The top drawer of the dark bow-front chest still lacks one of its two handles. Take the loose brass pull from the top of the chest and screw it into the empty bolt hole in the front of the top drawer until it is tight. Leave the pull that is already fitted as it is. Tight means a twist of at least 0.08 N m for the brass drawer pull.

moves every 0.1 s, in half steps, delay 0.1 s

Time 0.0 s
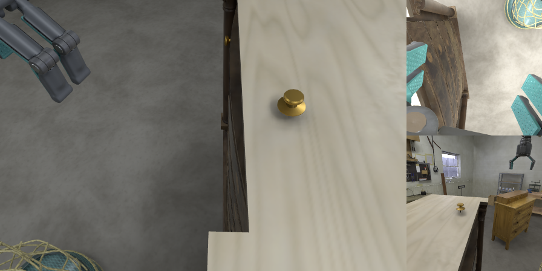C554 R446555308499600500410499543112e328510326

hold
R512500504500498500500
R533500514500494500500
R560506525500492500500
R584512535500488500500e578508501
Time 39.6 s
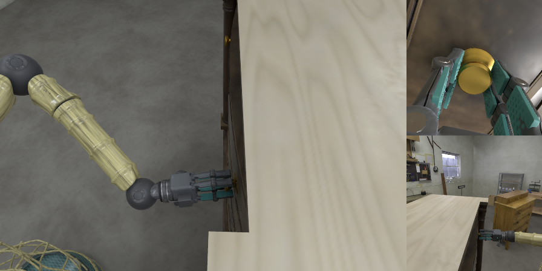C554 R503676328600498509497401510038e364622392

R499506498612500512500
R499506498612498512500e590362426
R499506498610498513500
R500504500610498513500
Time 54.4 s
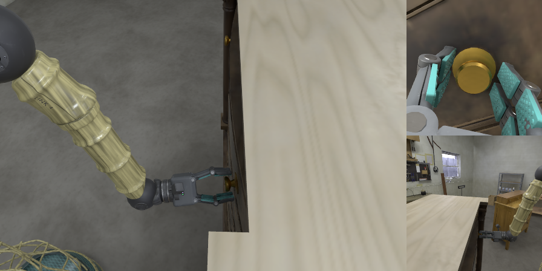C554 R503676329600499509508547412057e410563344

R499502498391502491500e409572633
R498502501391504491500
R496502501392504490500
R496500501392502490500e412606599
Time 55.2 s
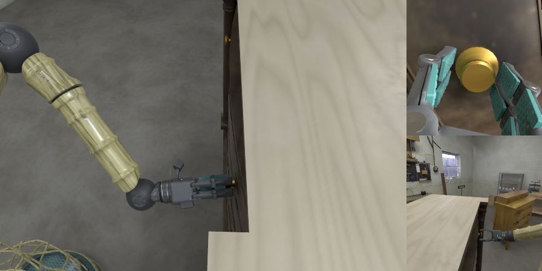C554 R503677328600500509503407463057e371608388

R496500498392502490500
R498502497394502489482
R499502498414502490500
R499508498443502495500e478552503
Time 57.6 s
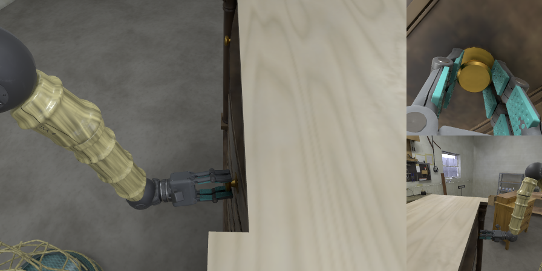C554 R503676329600499509505588452038e426557312

hold
R503498501503500501500
hold
R500500500500500500500
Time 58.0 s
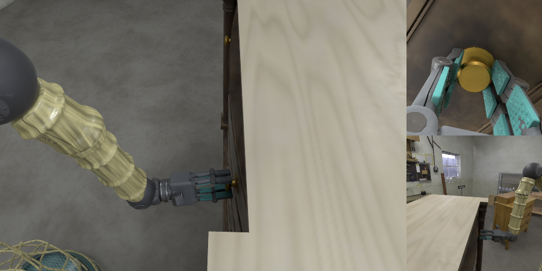C554 R503675329600500509504591459038e427557309

hold
hold
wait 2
R500500500500500500500
hold
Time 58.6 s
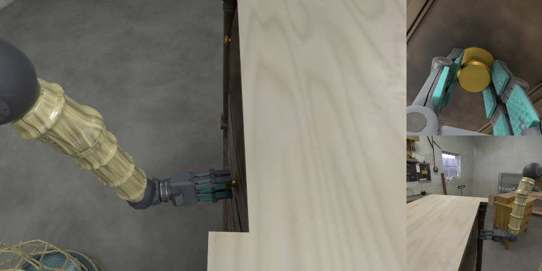C554 R503676329600499509504591458038e427557309

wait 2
R500498500506500501519e497500507
R502498499e490500521
R503498501484500498500e472502562
R499498503461502495500
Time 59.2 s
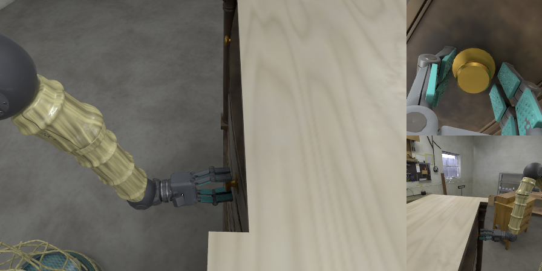C554 R504676328600500509504590456057e424557316

R496498505433502494500
R496500501406502493500
R496500501393502492500
R497500502391502491500e409560645
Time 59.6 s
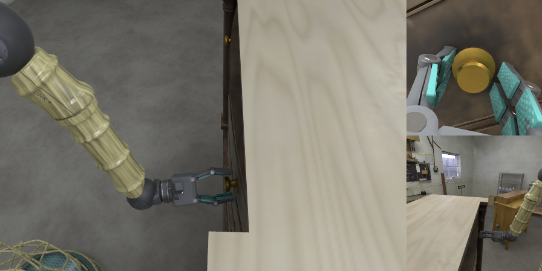C554 R503676328600500509508544411057e409563344

R498500501392502490500
R498500501392502490500
R498500501415502492500e431570587
R497500502446502495500
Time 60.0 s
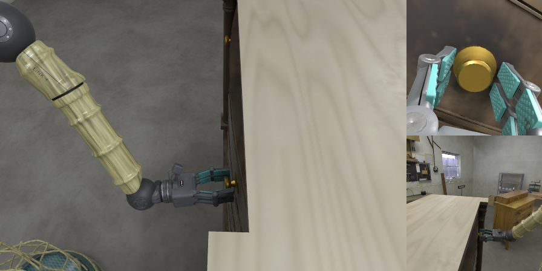C554 R503676329600500509509470405057e391579369

R499500498462502497500
R499500498463502496500
R498500501463502496500
R498500501463502496500
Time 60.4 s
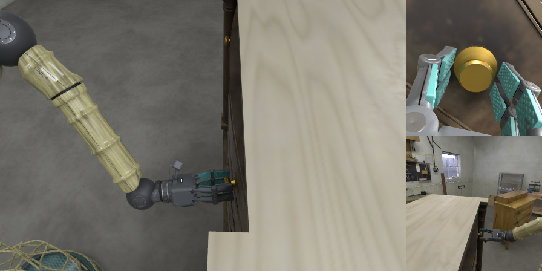C554 R503677328600499509507447416057e386585375

R499498498446500495500
R498500497422502495500e450576543
R497502499405502491500e442590546
R498500501397502490500
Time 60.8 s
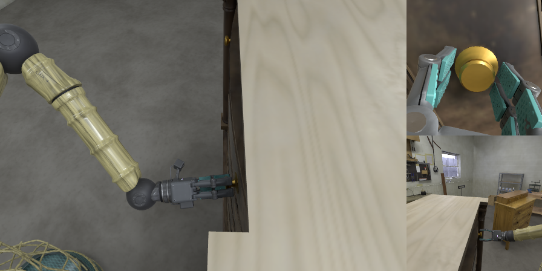C554 R503677328600500509504413451057e377598384

R499500498392502490492
R497500499392502490500
R497500499405502491476
R497500499428502493500
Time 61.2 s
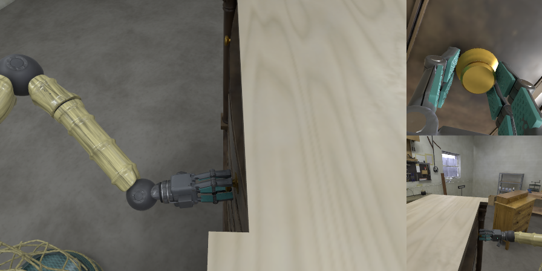C554 R503676328600499509496407537041e359632393

hold
R499508496516500502500
R499508496559500506500
R501508497589500508500
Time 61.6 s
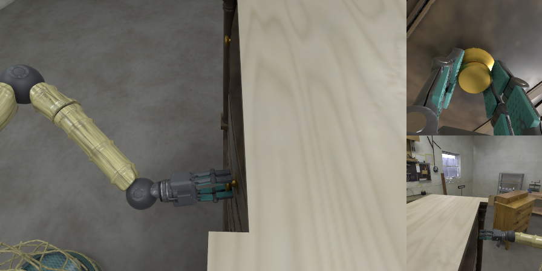C554 R503676328600499509495409540038e357635394

R501506497603498510500
R501506497609498512500
R501506497612500512500
R499506498612500512500
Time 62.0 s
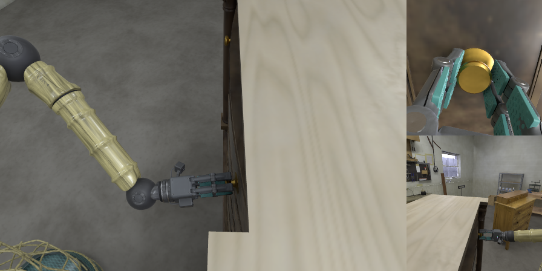C554 R503676328600498509501406465038e370609388

R499506498610498513500
R500504500610498513500
R500504500612498512500
R500504500610498510500e597400382
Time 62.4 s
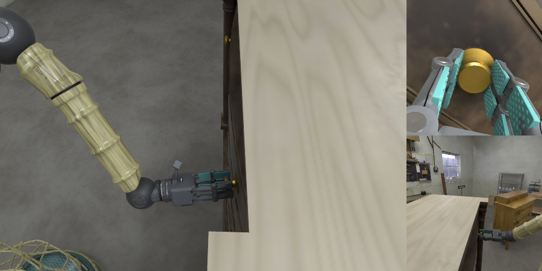C554 R503676328600498508508472404038e393577367

R500504500610498510500
R500502500612498512500
R500502500612498512500e592438350
R500500500610498510500
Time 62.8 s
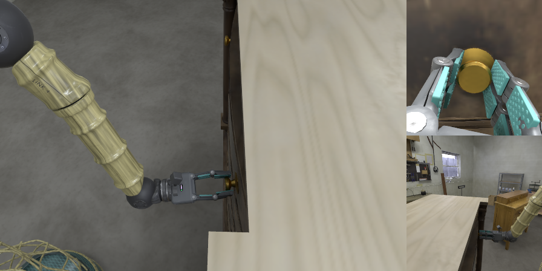C554 R503676329600499508507552415038e413561338

R500500500598498509519e577472352
R500500500577498507500
hold
R499496503490500499500
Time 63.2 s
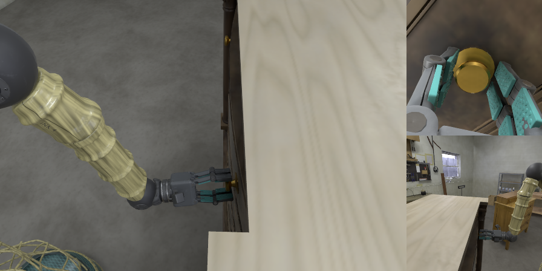C554 R504676328600499508505588453058e425558315

R497496507445500496500
R494498506413500493500e434518628
R493498504395500491500e421536644
R496500501392502490500e413552647
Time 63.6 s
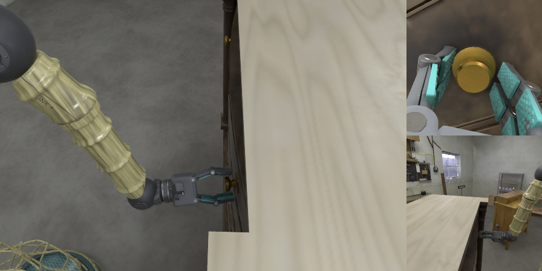C554 R504676329600499509508556418057e416559332

R499502498392504490500
R500502500392504490500e408578629
R498500501392502490500
R497500499391502491500
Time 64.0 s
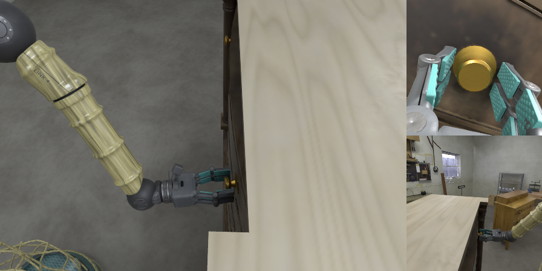C554 R504677328600499509509466406057e392579368

R497500499391504491500
R497500499392504490500e413618582
R497502499392502490500
R499502498392502490500
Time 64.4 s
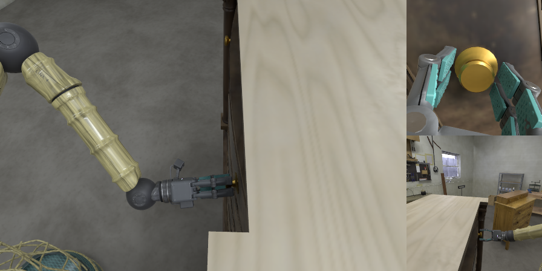C554 R504677328600500509504412453057e378597383

R498502497391502488492
R498500497391502488500
R499500498404502490477
R497500499427502491500e461584507
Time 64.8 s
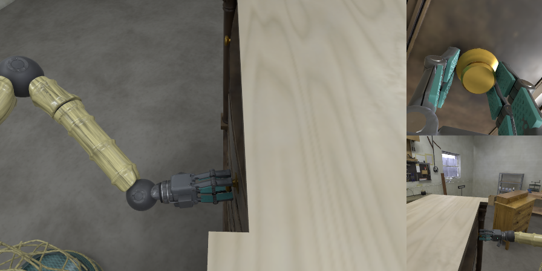C554 R504676328600499509496409540041e359633393

Re500504500
R499508496514502503500
R499508496558500507500
R501508497590500509500
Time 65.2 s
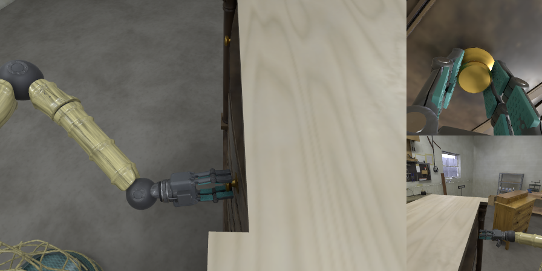C554 R503676328600499509495410543038e359631393

R501508497603500510500
R499506498602498512500
R499506498602498512500e567392456
R501506497607498513500
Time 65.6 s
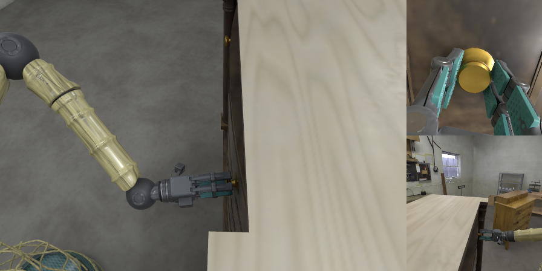C554 R503676328600498509501404473039e372606387

R502506499612498512500
R502506499613498511500
R502504499615498510504
R503504501616498512500
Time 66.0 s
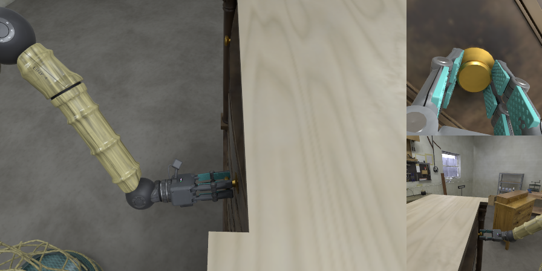C554 R503676328600499509508464407039e393577367

R503502501614500513500e599410364
R503502501613500511500
R502500499615500510500e596442345
R503500501615498510500
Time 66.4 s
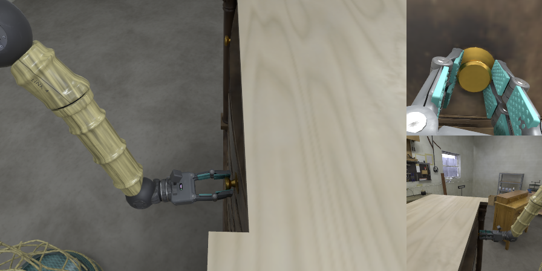C554 R503676329600499509508535407039e408563346

R503500501609500509500
R502500499587500507500e567490366
R501500502562500507500
R501498502534500504500
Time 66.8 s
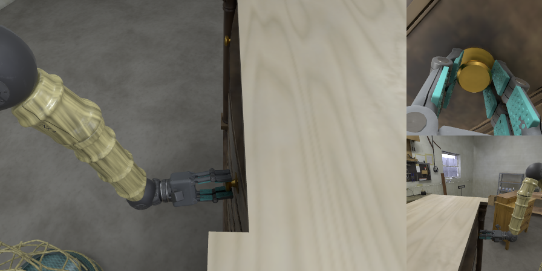C554 R503676329600499509505589454039e426557311

hold
hold
R501498502506500501517
hold
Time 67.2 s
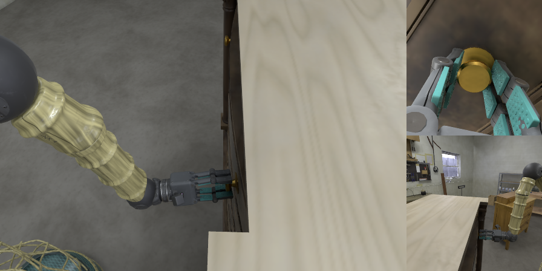C554 R503675329600500509504590458039e427557309

R500500500
hold
R493498500502500499505
R480498499
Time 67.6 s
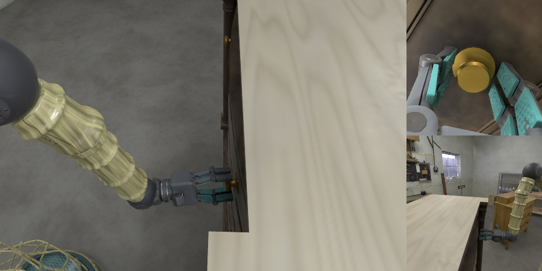C554 R503676329600500509504591459059e427557309

R460498498500500500510e488494518
R435498496e469490554
R416498493500500500509e469492554
R415498495e481496532
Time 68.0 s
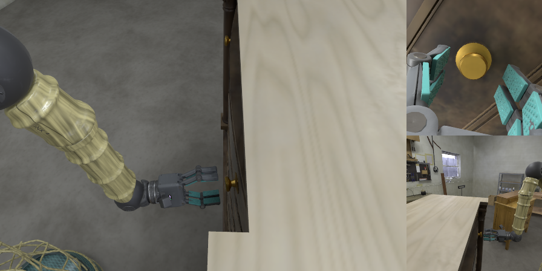C554 R493676328600500509504591459074e424556314

R427500491502502499505e475500546
R443500495e461502567
R457500500e463504563
R475498502e478502536
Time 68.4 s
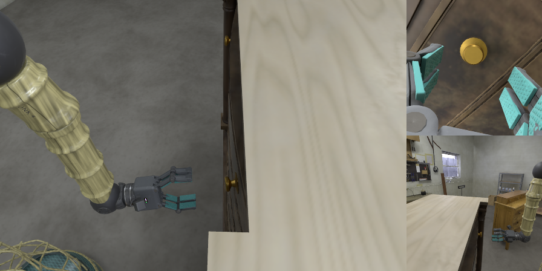C554 R478676326600500509504591460084e418555325

hold
hold
hold
hold
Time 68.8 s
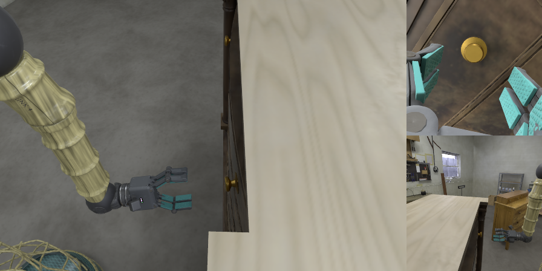C554 R476676326600499508504591460084e415555330

hold
hold
hold
hold
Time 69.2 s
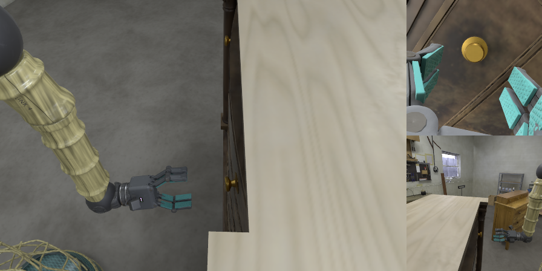C554 R476676326600499508504591460084e415555330

hold
hold
hold
hold
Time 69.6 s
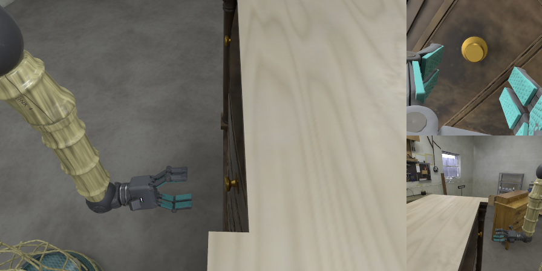C554 R476676326600499508504591460084e415555330

hold
hold
hold
hold
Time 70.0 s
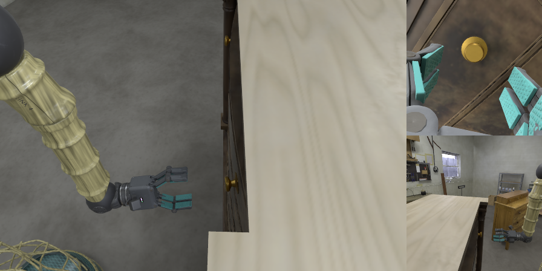C554 R476676326600499508504591460084e415555330

done
